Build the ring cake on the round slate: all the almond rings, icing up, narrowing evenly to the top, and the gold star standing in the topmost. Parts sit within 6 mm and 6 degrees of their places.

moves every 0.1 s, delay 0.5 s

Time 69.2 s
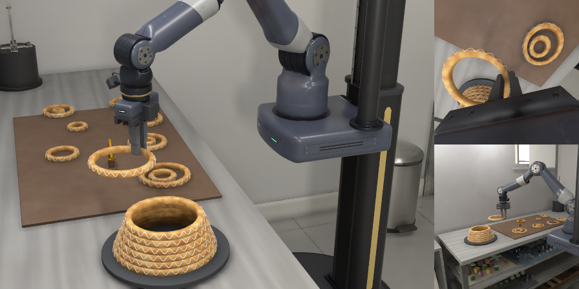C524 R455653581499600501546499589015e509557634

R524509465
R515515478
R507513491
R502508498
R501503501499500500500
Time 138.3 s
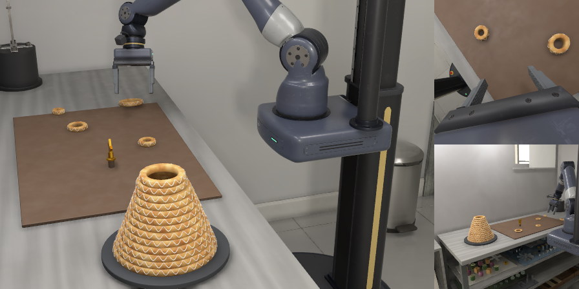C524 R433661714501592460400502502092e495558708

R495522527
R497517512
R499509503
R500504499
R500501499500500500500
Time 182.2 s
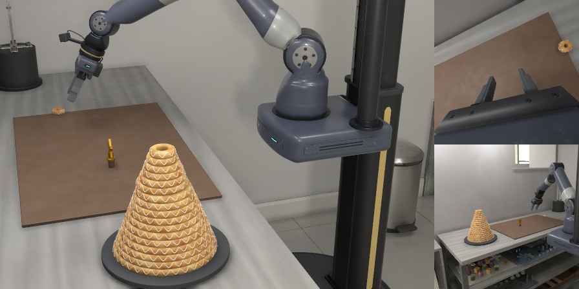C524 R388657694453588491483501599052e486562691

R482521540501503502500
R489522525500502501500
R495516511
R499510503
hold
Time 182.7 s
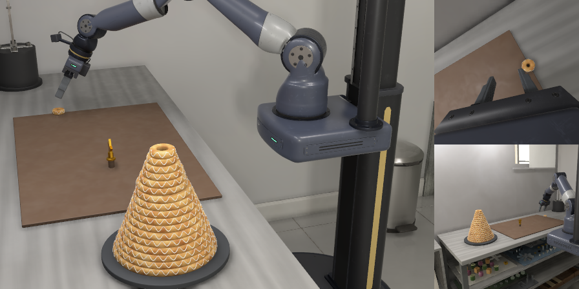C524 R374665722451587495492501600052e477578703

R501500499
hold
hold
hold
hold
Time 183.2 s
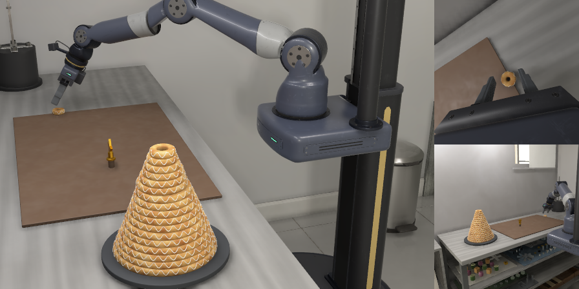C524 R369675735450587497495501600052e473594710

hold
R502498498
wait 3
R501505499
R501511499
R501515499
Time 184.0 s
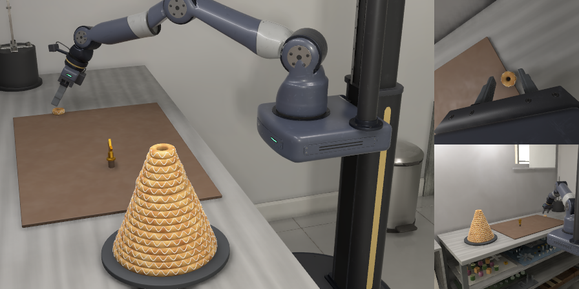C524 R369675734450587497495501600052e473594709

R501514500
R501510500
R501505500
hold
hold
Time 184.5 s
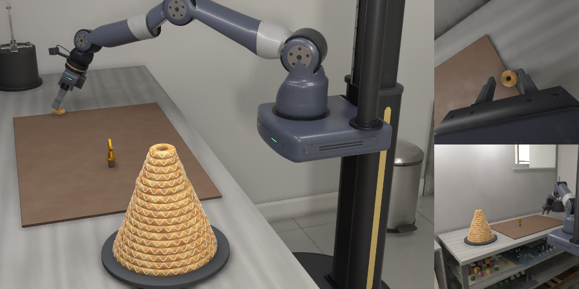C524 R369678734450587497495501600052e472595709

R501499500501501500460
R501499500501501500460
R501499499500500500460
R501499500500500500460
R501499500500500500490
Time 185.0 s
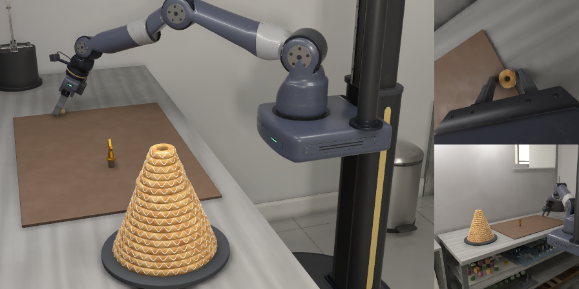C524 R369683734450587497495501600052e471598710

R501499500500500500490
R501499500500500501490
R501499500500500501490
hold
hold
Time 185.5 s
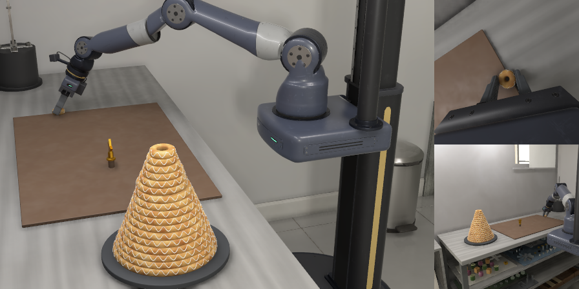C524 R369683734450587498496500600036e471598709

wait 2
R501489500
R503478497500499500500
R510470481500498500500
R518468464500496500500
R524471452500495500500
R528479447500494499500
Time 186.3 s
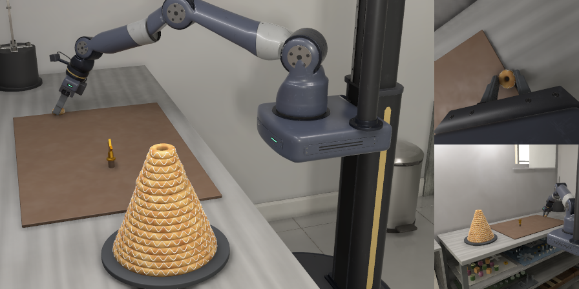C524 R369681734450586498496500600036e472597709

R529482443500493499500
R529482443499492499500
R529483443499492500500
R528483443500492500500
R528483444500491500500
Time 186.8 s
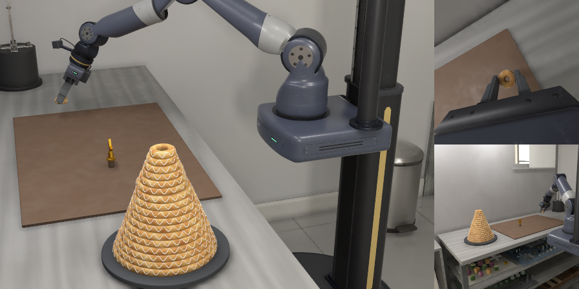C524 R377668717450586495489500599036e477578703

R529483443500490499500
R529483442500490499500
R529483442499490500500
R529483443499490500500
R529483444500490500500
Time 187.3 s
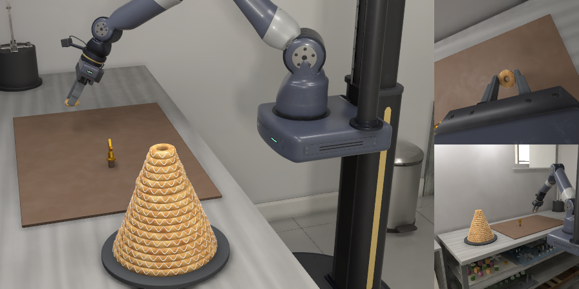C524 R392658686451586488475500597036e488559688

R528483444500490500500
R528483444499490499500
R529483444499489499500
R529483443500489500500
R528483444500489500500
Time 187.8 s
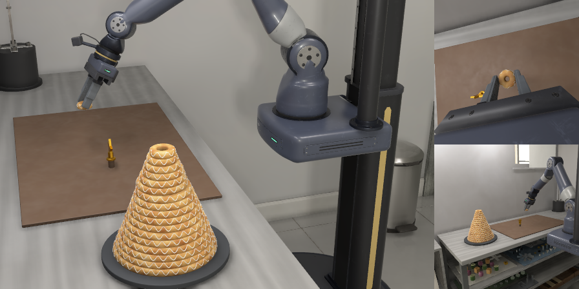C524 R409649651455586478455499590036e503546673

R529483443499489500500
R529483444499490500500
R528483445499490500500
R528483444500490500500
R528483444500490500500
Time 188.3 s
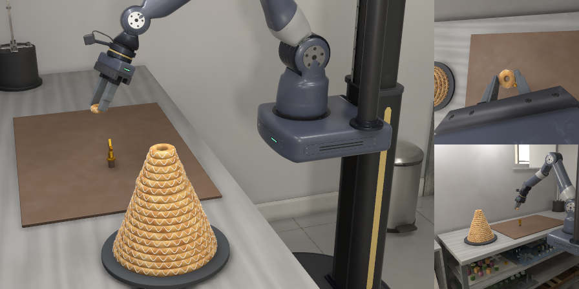C524 R423640623460587471440499580036e511542666

R529484445499491500500
R529484446499492499500
R529483445500491499500
R528483445499492500500
R528483445499493500500
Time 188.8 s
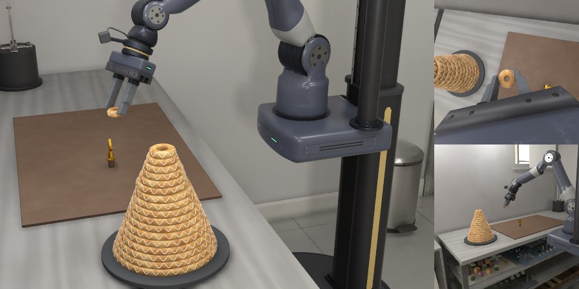C524 R439631591466587464426499567036e519540657

R529482444499493500500
R528485446499493500500
R527488447500494500500
R522499459500496500500
R514509474499498500500
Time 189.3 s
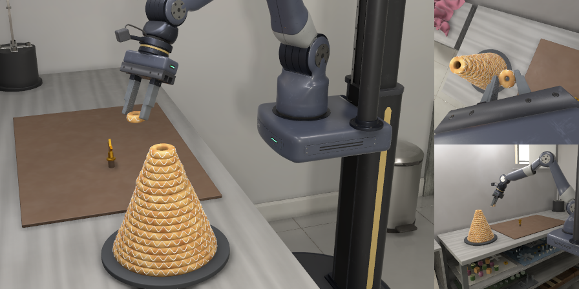C524 R456622557473587458416500554036e524544643

R507510487
R502507497
hold
R500500502
hold
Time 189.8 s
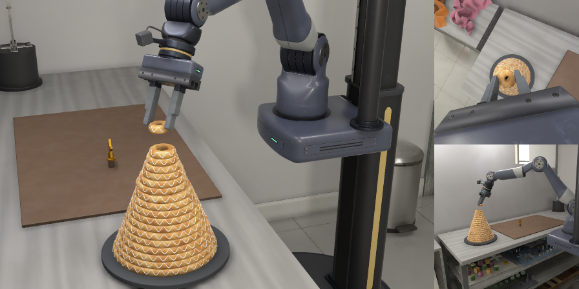C524 R468619533477587456411500546036e525551631

hold
hold
hold
R500499503
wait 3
R499505501
R499511501
